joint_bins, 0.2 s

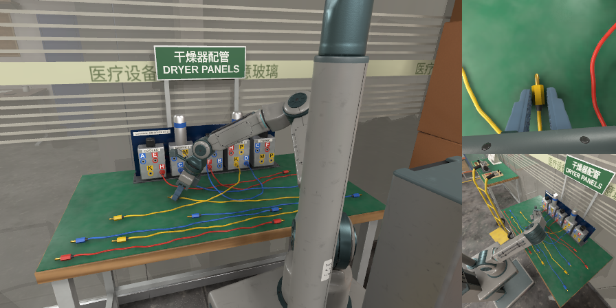R joints 33 56 64 103 -52 31 -11, 617 184 17, 25 44 -86, 87 -49 0, 19. Torso joints 433. Camera -305 373 535, 85 -38 -36, -41 -91 1

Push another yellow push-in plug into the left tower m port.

128 128 128 128 128 128 128 0 128
